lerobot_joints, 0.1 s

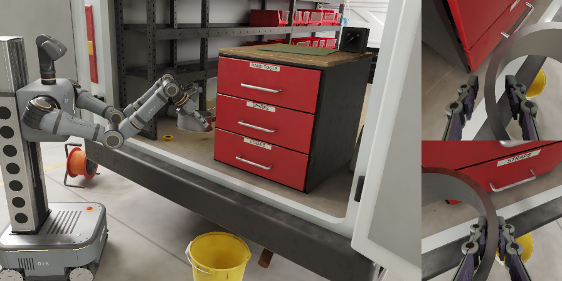R joints 63 -10 73 1 -94 166, 741 -100 820, 65 19 -73, 35 -93 7, 12. L joints 61 -18 74 -6 -95 3, 724 50 804, 62 -18 -76, -15 -98 11, 40. Torso joints 364. Camera 614 -1612 1305, 10 93 -35, 99 -9 4
{"right_j1.pos": 62.8, "right_j2.pos": -10.1, "right_j3.pos": 73.1, "right_j4.pos": 1.5, "right_j5.pos": -93.7, "right_j6.pos": 165.9, "right_grip.pos": 11, "left_j1.pos": 60.7, "left_j2.pos": -17.7, "left_j3.pos": 73.7, "left_j4.pos": -6.3, "left_j5.pos": -94.8, "left_j6.pos": 3.1, "left_grip.pos": 37, "t1.pos": 364.3}

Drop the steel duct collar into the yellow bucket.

{"right_j1.pos": 62.9, "right_j2.pos": -10.0, "right_j3.pos": 73.1, "right_j4.pos": 1.8, "right_j5.pos": -93.8, "right_j6.pos": 166.1, "right_grip.pos": 0, "left_j1.pos": 60.7, "left_j2.pos": -17.6, "left_j3.pos": 74.0, "left_j4.pos": -6.2, "left_j5.pos": -95.1, "left_j6.pos": 3.1, "left_grip.pos": 38, "t1.pos": 364.4}
